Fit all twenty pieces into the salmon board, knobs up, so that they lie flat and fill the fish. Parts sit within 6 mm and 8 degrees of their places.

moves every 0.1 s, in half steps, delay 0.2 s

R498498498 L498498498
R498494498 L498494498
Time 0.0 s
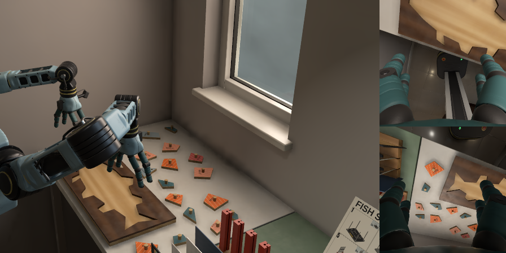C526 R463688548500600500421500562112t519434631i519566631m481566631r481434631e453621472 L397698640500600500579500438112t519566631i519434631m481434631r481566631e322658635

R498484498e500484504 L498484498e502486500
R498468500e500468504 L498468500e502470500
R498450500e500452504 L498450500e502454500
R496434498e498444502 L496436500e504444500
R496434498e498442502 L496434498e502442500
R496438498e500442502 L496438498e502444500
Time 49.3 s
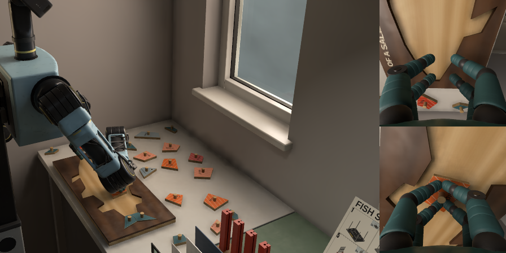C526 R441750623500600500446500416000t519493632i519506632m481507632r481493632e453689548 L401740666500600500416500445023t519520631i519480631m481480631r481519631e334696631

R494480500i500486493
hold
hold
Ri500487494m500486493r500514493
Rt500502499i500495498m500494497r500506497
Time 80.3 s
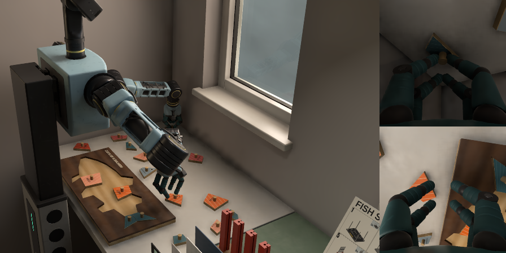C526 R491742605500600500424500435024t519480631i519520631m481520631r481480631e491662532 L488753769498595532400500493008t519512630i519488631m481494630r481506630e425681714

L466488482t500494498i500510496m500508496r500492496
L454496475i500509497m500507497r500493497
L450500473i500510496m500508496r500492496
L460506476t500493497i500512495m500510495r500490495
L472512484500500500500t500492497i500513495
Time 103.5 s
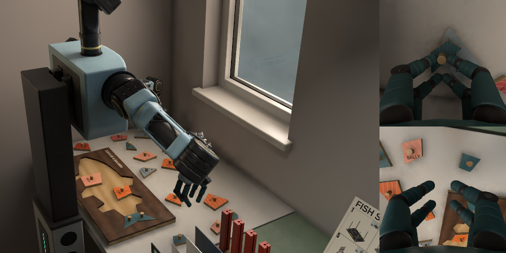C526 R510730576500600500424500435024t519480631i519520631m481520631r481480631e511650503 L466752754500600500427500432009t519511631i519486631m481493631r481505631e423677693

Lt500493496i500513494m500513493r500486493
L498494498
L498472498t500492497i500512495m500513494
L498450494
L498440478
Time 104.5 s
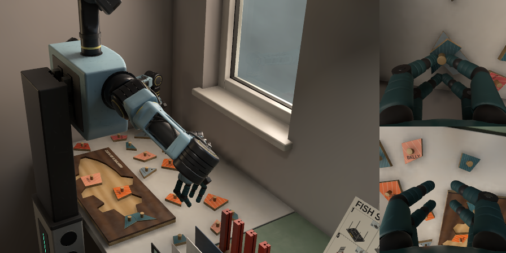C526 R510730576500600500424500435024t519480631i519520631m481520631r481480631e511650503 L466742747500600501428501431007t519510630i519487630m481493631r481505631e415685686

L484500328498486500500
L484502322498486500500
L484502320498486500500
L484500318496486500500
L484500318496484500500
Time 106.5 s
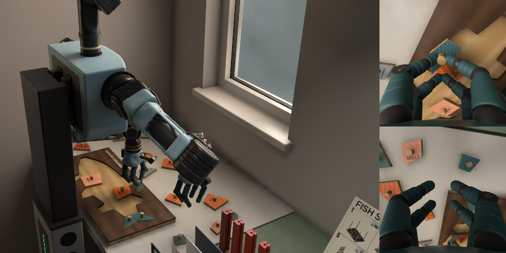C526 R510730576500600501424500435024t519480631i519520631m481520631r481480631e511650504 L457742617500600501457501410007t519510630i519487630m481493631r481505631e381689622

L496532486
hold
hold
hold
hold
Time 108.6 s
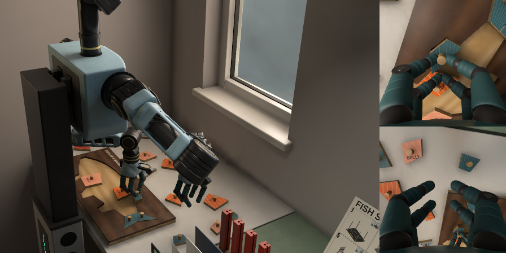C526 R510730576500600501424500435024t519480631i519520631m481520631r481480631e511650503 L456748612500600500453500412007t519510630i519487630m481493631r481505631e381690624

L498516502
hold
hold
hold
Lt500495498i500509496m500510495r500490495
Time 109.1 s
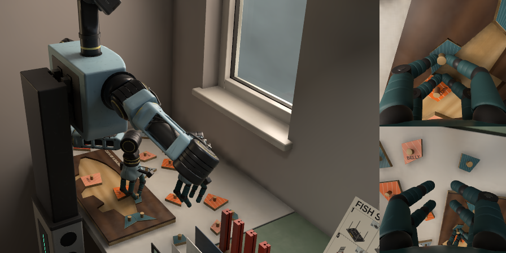C526 R510730576500600501424500435024t519480631i519520631m481520631r481480631e511650503 L457751612500600500453500412008t519511631i519486630m481493631r481505631e381690625

Lt500498500i500503499m500503499r500497499
Lt500501500i500499500m500499500r500501500
Lt500503500i500497500m500497500r500503500
Lt500505500i500495500m500495500r500505500
Lt500510500i500490500m500489500r500513500
Lt500511500r500512500
Lt500510501i500494501
L500496500i500500501m500496500
L500474502t500498500i500504500m500496500
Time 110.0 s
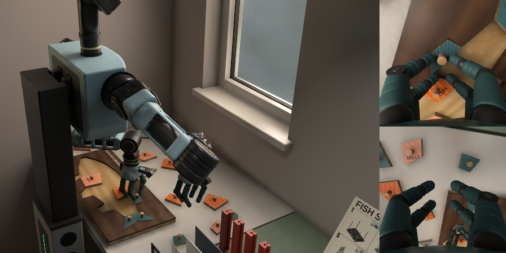C526 R510730576500600501424500435024t519480631i519520631m481520631r481480631e511650503 L456751612500600500453500412028t519521630i519477631m481484631r481517631e381690625

L502452506t500496500
L510452518i500503500
L520466536t500498500m500500501
L539484562m500501500
L555494587
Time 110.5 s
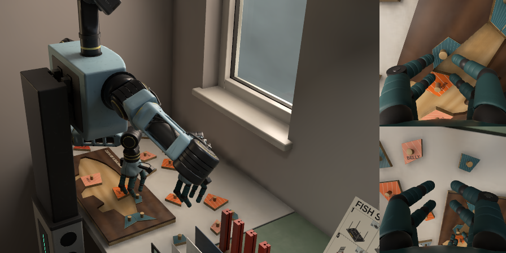C526 R510730576500600501424500435024t519480631i519520631m481520631r481480631e511650503 L457745613500600500453500412024t519520631i519480631m481480631r481519631e382691624

L571498611
L584500629
L590498641e595526559
L594498645
L594496645
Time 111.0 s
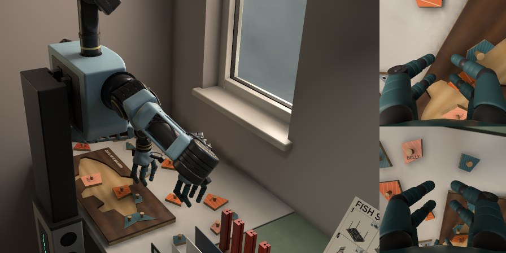C526 R510730576500600501424500435024t519480631i519520631m481520631r481480631e511650503 L470744632499600500453500412024t519520631i519480631m481481631r481519631e396695631

L594496647
L594496647
L594496647
L592498647
L592498645
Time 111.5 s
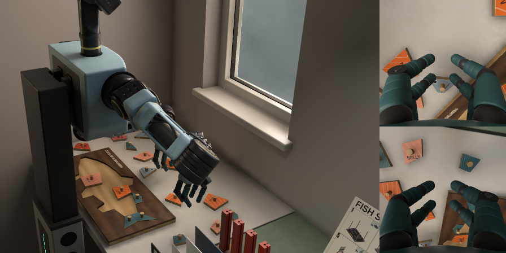C526 R510730576500600501424500435024t519480631i519520631m481520631r481480631e511650503 L488744661499600500453499412024t519520631i519480631m481481631r481519631e417696646

L586496637
L580498625
L565506605
L551514585
L535520562
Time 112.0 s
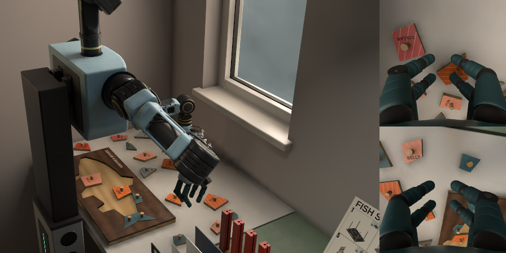C526 R510730576500600500424500435024t519480631i519520631m481520631r481480631e511650503 L506744688499600499453499412024t519520631i519480631m481481631r481519631e436686662

L523518542
L510512524
hold
hold
hold
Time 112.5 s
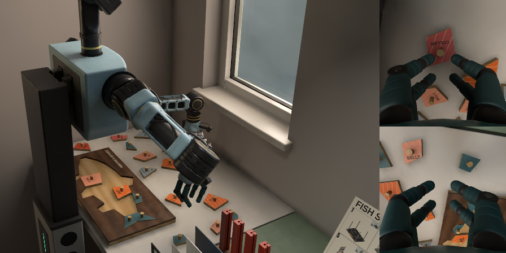C526 R510730576500600500424500435024t519480631i519520631m481520631r481480631e511650503 L513748698500600500453499412024t519520631i519480631m481481631r481519631e443680668

hold
L498500500
hold
L498508500
L498524500
L498536500
L498540500
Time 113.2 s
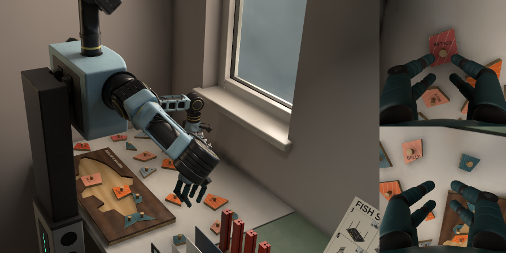C526 R510730576500600501424500435024t519480631i519520631m481520631r481480631e511650503 L513749698500600500453500412024t519520631i519480631m481481631r481519631e444679668

L498530500t500495500i500505500m500504500r500494500
L496518500
Lt500495500i500505500m500504500
Lt500495500i500505500m500504500r500494500
Lt500495500i500505500m500504500r500494500
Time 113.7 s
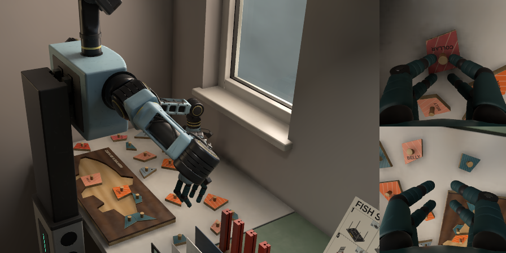C526 R510730576500600501424500435024t519480631i519520631m481520631r481480631e511650503 L513755698500600500453500412015t519515631i519484631m481484631r481515631e445677669

Lt500495500i500505500m500504500r500494500
Lt500501500i500501500m500504500r500494500
Lm500504500r500494499
Lt500501499m500504500
Lm500504500r500498500
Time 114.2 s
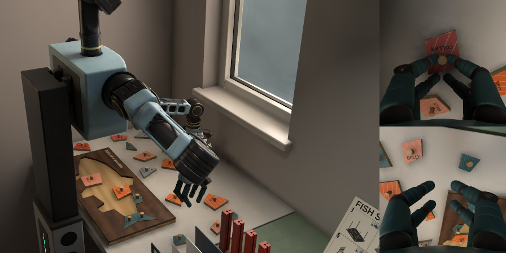C526 R510730576500600500424500435024t519480631i519520631m481520631r481480631e511650503 L513755698500600500453500412011t519514631i519487632m481489631r481507631e445677669

Lm500505500r500499500
Lm500505500
Lt500497499i500507498m500504498r500495498
Lt500494498i500512495m500508495r500490495
Lt500491497i500515494m500512493r500486493
Li500513494
L496484500
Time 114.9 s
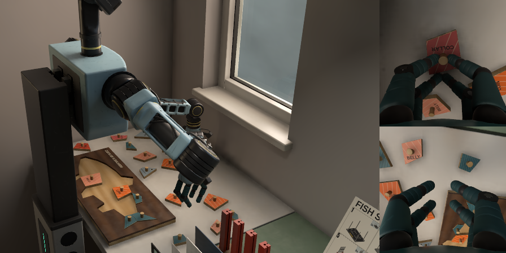C526 R510730576500600501424500435024t519480631i519520631m481520631r481480631e511650503 L513755698500600500453500412008t519513631i519489631m481493631r481505631e445677669

L496460500500502500500
L490440500500508500500t500492497
L478434500500516500500
L462442500500532500500
L444458499500548500500
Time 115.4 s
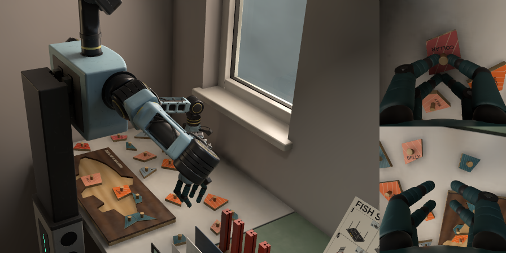C526 R510730576500600500424500435024t519480631i519520631m481520631r481480631e511650503 L512749698500600500451500413007t519513631i519489631m481493630r481504631e442681668

L426474499500564500500
L412486497498578502500
L402494495500588502500
L400498493500594502500
L398500491500596502500
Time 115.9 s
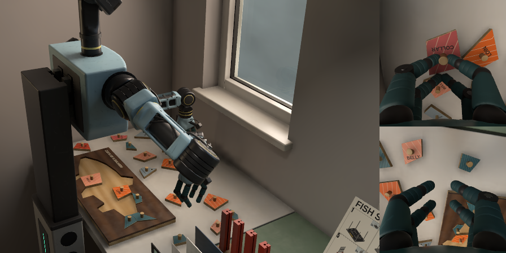C526 R510730576500600501424500435024t519480631i519520631m481520631r481480631e511650503 L501742698501600501423501436007t519513631i519489631m481493630r481504631e427689668

L398502489498596502500
L398502487498596502500
L400502485498596502500
L400500483500596502500
L400500481500596502500
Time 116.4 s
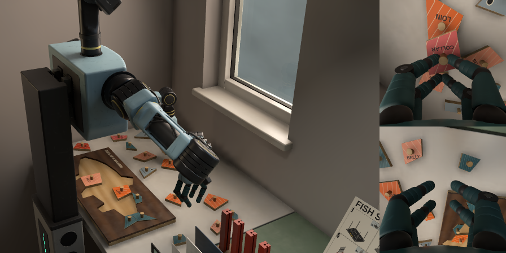C526 R510730576500600500424500435024t519480631i519520631m481520631r481480631e511650503 L482742696501600501400501495007t519513631i519489631m481493630r481504631e406693673

L398500479498596502500
L398500477498596502500
L400502477498592502500
L406502477498588502500
L416500479498576502500
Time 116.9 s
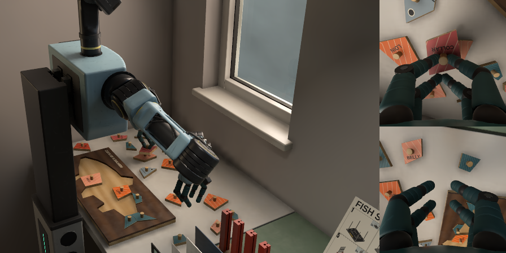C526 R510730576500600500424500435024t519480631i519520631m481520631r481480631e511650503 L462742693501600501417500556007t519513631i519489631m481493630r481504631e384689679

L430500481500564502500
L446500485500548502500
L462500488500534502500
L476500494498520500500
L486498496498510500500
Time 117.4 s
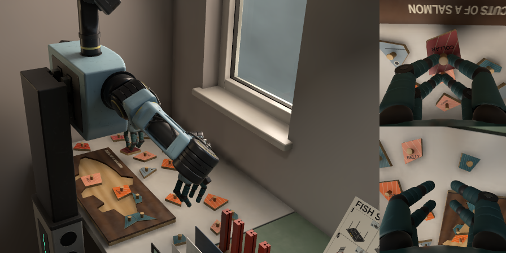C526 R510730576500600500424500435024t519480631i519520631m481520631r481480631e511650503 L448742689500600501451500587007t519513631i519489631m481493630r481504631e371680685

hold
hold
hold
hold
hold
B496499500
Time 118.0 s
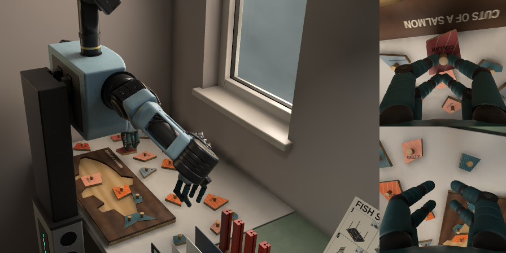C526 R510730576500600500424500435024t519480631i519520631m481520631r481480631e511650503 L446742688500600500456500590007t519513631i519489631m481493630r481504631e370679685

B485496500
B469491500
B456487500
B449485500
L494496492 B449485500
B456486501
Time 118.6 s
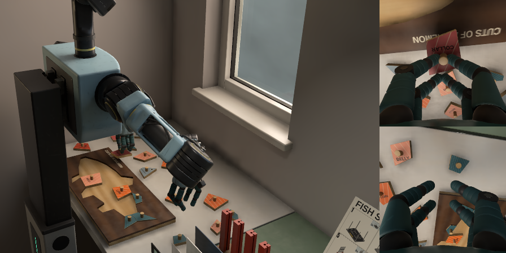C526 R501730566500600500424500435024t519480631i519520631m481520631r481480631e500650490 L437742678500600499456501590007t519513631i519489631m481493630r481504631e358678672

B469490501
B485496500
hold
hold
hold
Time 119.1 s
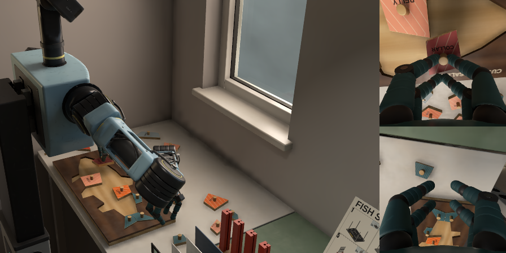C526 R489730551500600501424501435024t519480631i519520631m481520631r481480631e491650480 L425742663500600500456500590007t519513631i519489631m481493630r481504631e350679661

hold
hold
hold
hold
hold
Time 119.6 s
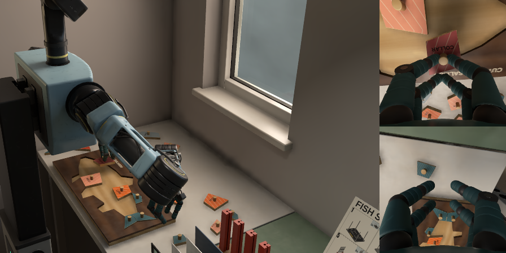C526 R490730552500600501424500435024t519480631i519520631m481520631r481480631e491650480 L425742664500600500456500590007t519513631i519489631m481493630r481504631e349679662

hold
hold
hold
L496502498
L496508498
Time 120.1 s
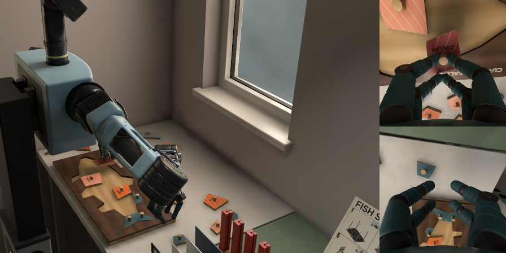C526 R490730553500600500424500435024t519480631i519520631m481520631r481480631e491650480 L426742665500600500456500590007t519513631i519489631m481493630r481504631e349679662

L496520498
L496530498
L496528498
hold
L498506498
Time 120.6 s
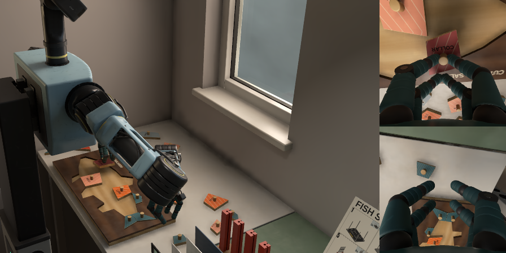C526 R490730553500600500424500435024t519480631i519520631m481520631r481480631e491650480 L425745665500600500456500590007t519513631i519489631m481493630r481504631e350679661

hold
hold
hold
Lt500491496i500512495
hold
hold
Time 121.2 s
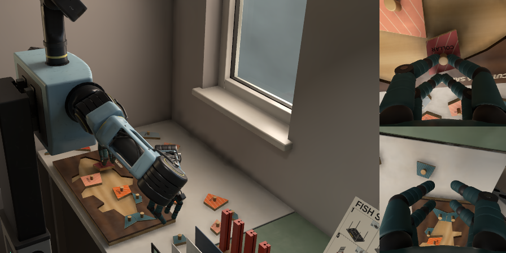C526 R490730553500600500424500435024t519480631i519520631m481520631r481480631e491650480 L425747664500600500456500590007t519513631i519489631m481493630r481504631e350680661

hold
L498498498500502500500
L500500496500504500500
L500504496
L500510498
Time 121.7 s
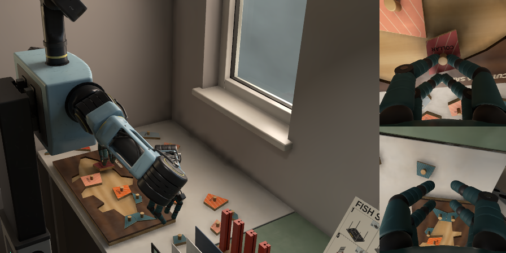C526 R490730553500600500424500435024t519480631i519520631m481520631r481480631e491650480 L425747664500600500456500590007t519512630i519489631m481493630r481504631e350680661

L498516498
L498520500
L498520500
L500516500
hold
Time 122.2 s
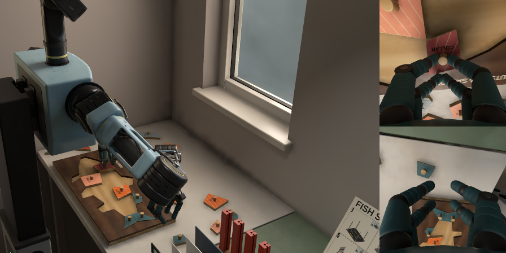C526 R490730553500600500424500435024t519480631i519520631m481520631r481480631e491650480 L425750664500600500458500591007t519512630i519489631m481493630r481504631e350680660

hold
hold
Lt500494498i500509496m500509496r500490495
Lt500498500i500503499m500503499r500497499
Lt500501500i500499500m500499500r500501500
